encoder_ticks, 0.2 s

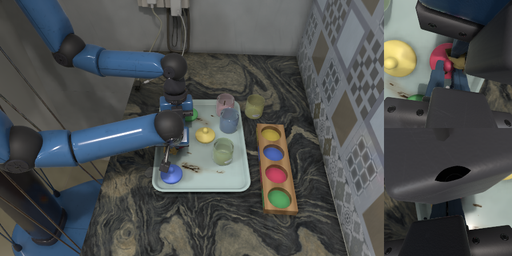R joints -21 14 76 27 -83 -75, 484 49 28, -4 47 -88, 100 8 0, 7. L joints -11 9 88 11 -93 -68, 493 91 35, 4 -21 -98, -99 -17 0, 16. Torso joints 799. Base. Camera 588 -517 752, -6 66 -75, 100 8 -1
1805,2211,2912,2353,1107,1192,7,1924,2150,3051,2179,995,1272,16,799,0,0,2048

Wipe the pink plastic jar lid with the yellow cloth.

1813,2247,2861,2356,1118,1178,8,1924,2150,3042,2178,1000,1270,0,799,0,0,2048
